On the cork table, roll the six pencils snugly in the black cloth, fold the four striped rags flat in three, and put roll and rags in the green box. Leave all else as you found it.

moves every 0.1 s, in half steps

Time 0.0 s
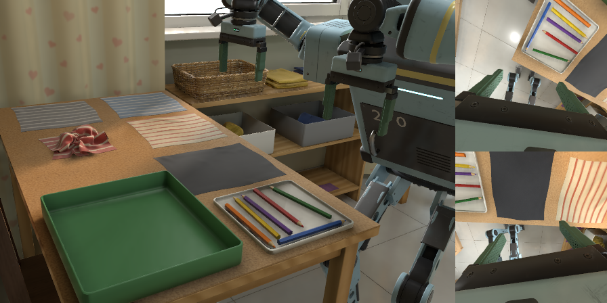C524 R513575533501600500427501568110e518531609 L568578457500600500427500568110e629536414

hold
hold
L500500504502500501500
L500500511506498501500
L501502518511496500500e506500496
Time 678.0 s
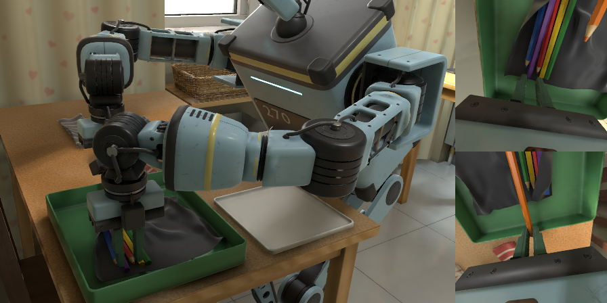C524 R444616463500600500414500448009e435558540 L465623402500600500588500548020e542570401

L495500496
hold
hold
R507502484
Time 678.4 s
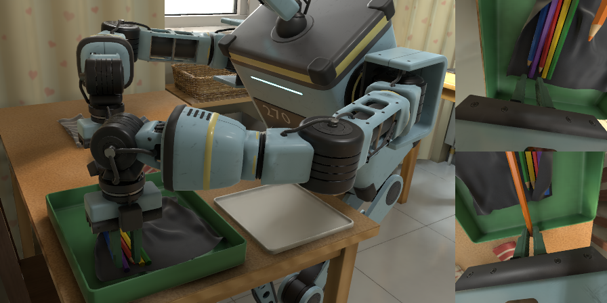C524 R444616463500600500414500448009e435558540 L464623401500600500588500547020e541570402

R512504468
R514506463
R513506464
R512506468
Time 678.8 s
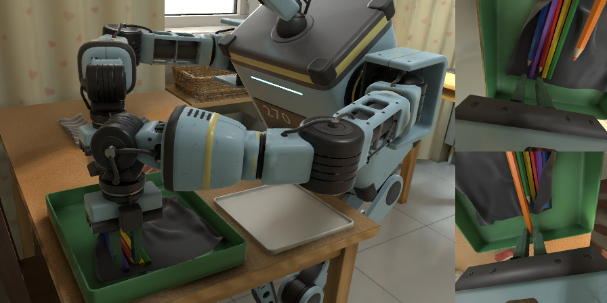C524 R447617456500600500414500448009e438559532 L464623401500600500588500547020e541570402

R510506472
R510510476
R511512479
R511514479
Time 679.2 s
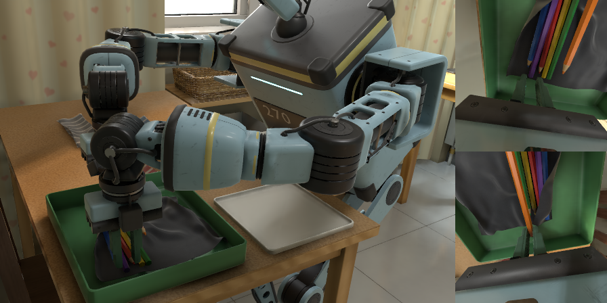C524 R449619450500600500415500448009e441560527 L464623401500600500588500547020e541570402

R509516480
R508516482
R506514485
R505512489
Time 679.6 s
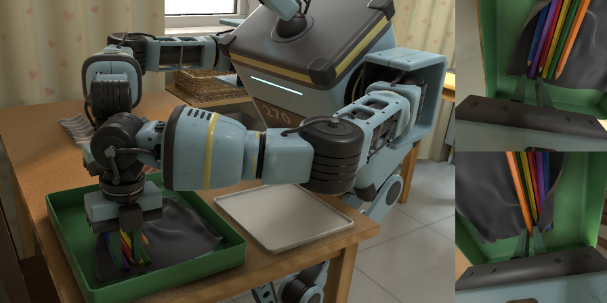C524 R451622447500600500414500448009e443562523 L464623401500600500588500547020e541570402

R503508493
R502504496
hold
hold
hold
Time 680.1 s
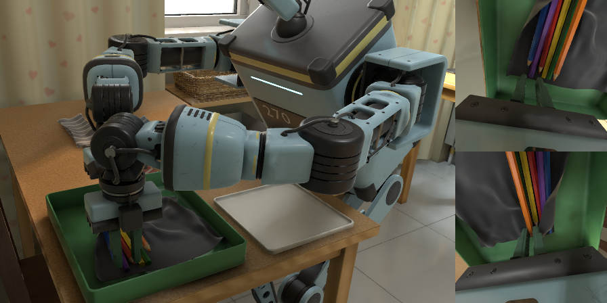C524 R452623445500600500415500448009e444563522 L464623401500600500588500547020e541570402

R496502498
R493506497
R493508495
R493506495
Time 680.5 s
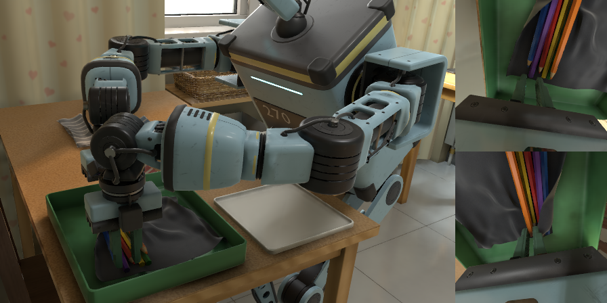C524 R450624445500600500415500448009e444564522 L464623401500600500588500547020e541570402

R495504496
R497502497e503494493
R496502498
hold
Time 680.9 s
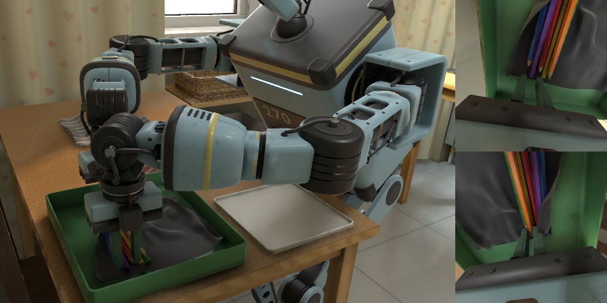C524 R449625444500600500415500448009e444563521 L464623401500600500588500547020e541570402

R498502499
R500504500
hold
hold
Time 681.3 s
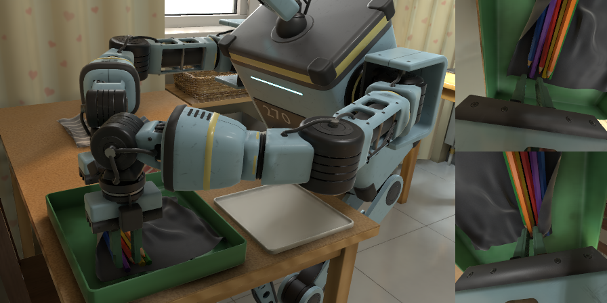C524 R449626444500600500415500448009e444564521 L464623401500600500588500547020e541570402

hold
R500500500500500500506
hold
hold
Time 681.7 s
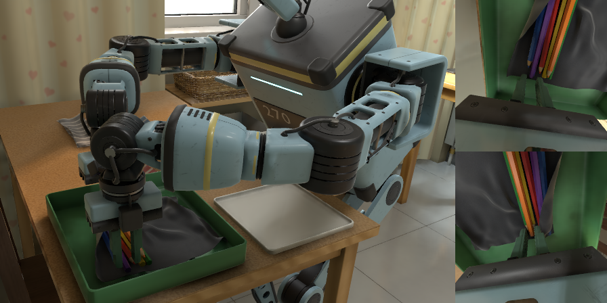C524 R449626444500600500415500448015e444564521 L464623401500600500588500547020e541570402

hold
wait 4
R500498500
R500496500
R500494500500500500503
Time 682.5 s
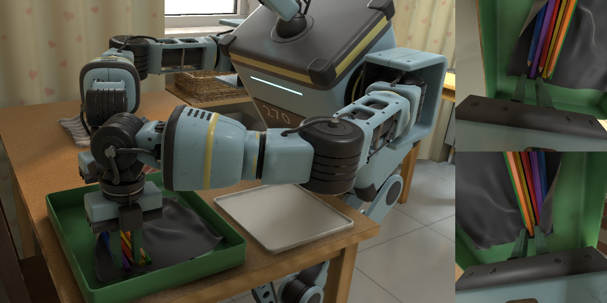C524 R449625444500600500415500448015e444564521 L464623401500600500588500547020e541570402

R500492500
R500488500
R500486500
R496486498
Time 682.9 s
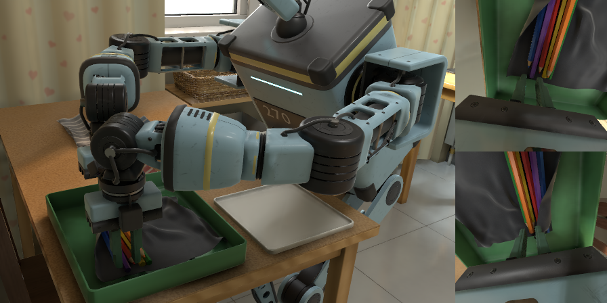C524 R449622444500600500415500448018e444562521 L464623401500600500588500547020e541570402

R493486497
R487484494
R482482492
R482482492
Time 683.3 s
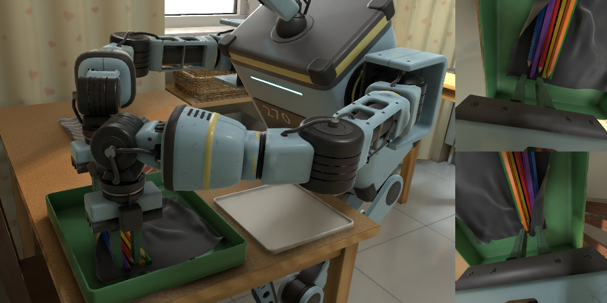C524 R447619443500600500415500448018e445561520 L464623401500600500588500547020e541570402

R485486494
R489492495
hold
hold
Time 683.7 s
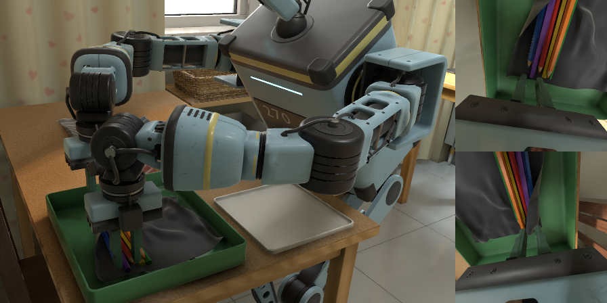C524 R444617442500600500414500448018e446560519 L464623401500600500588500547020e541570402

hold
L502504501
L503510499
L503512499500498500500
L500510500
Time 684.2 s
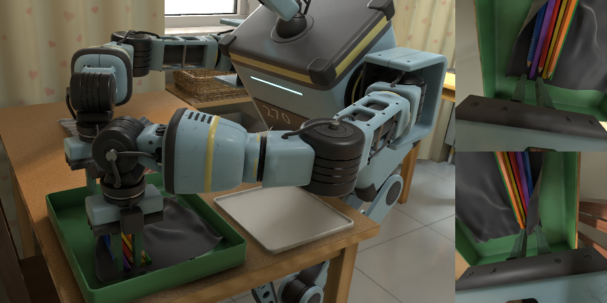C524 R444617442500600500415500448018e446560519 L465624401500600500588500548020e542571401

L500508500
L500510500
L502510501
L500508500
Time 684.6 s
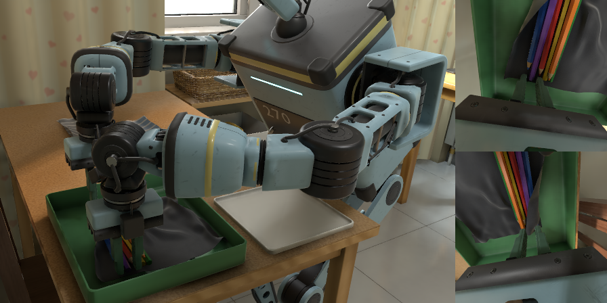C524 R444617442500600500415500448018e446560519 L465626401500600500588500548020e542572401

L500504500
L500504500
hold
hold
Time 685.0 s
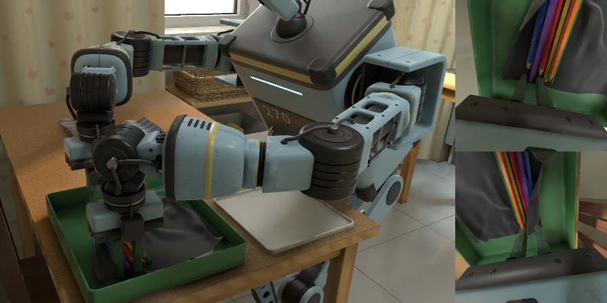C524 R444617442500600500415500448018e446560519 L465627401500600500588500548020e542572401

hold
L500500500500500500497
L500500500500500500496
hold
L500500500500500500497
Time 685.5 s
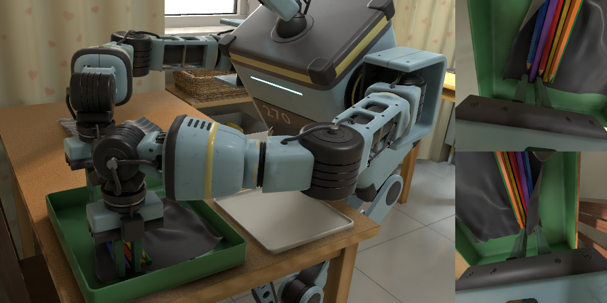C524 R444617442500600500415500448018e446560519 L465627401500600500588500548016e542572401

hold
L500500500500500500497
hold
hold
hold
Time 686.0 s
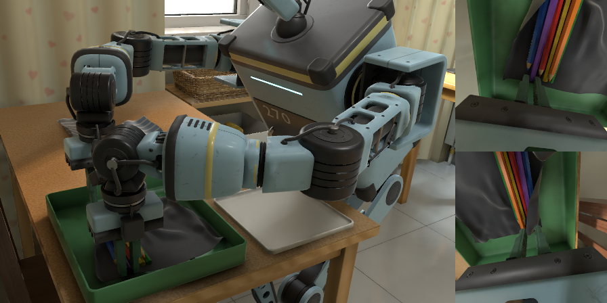C524 R444617442500600500415500448018e446560519 L465627401500600500588500548011e542572401

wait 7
L500496500
L500492500498500499500
L502490501
L501494503
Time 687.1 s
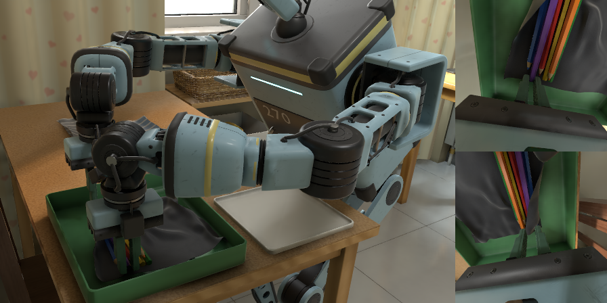C524 R444617442500600500415500448018e446560519 L465626401500600499588500548011e542572401

L502496501499500497500
L502496501
L504496502498498499500
L505496502
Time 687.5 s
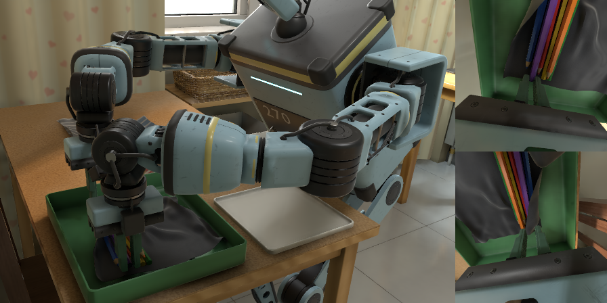C524 R444617442500600500415500448018e446560519 L465625402501600499588500548011e541571401

L507496503
L508498506500498500500
L508498506498496499500
L508500506
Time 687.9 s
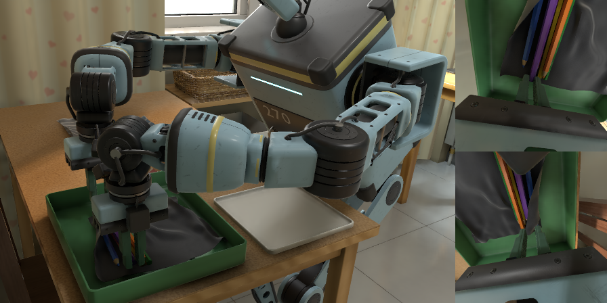C524 R444617442500600500415500448018e446560519 L467624402501600498587500550011e543571400

L507500505
L507500503500498500500
L505500502
L505502502
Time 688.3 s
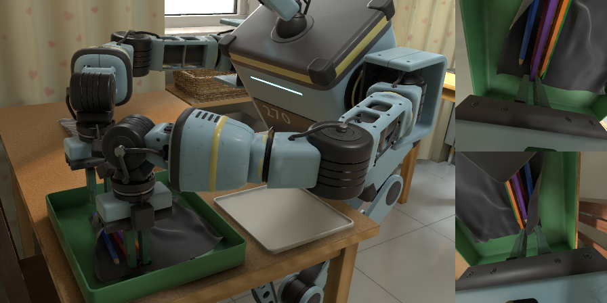C524 R444617442500600500415500448018e446560519 L468624403501600497586500551011e544571400

L503504503
hold
L502502501
L502502501
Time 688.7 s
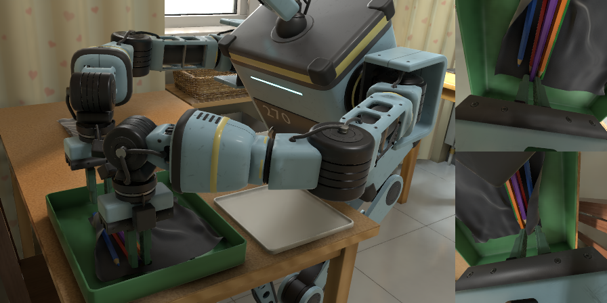C524 R444617442500600500415500448018e446560519 L469625404501600497586500551011e545571399

L500502500500498500500
hold
hold
hold
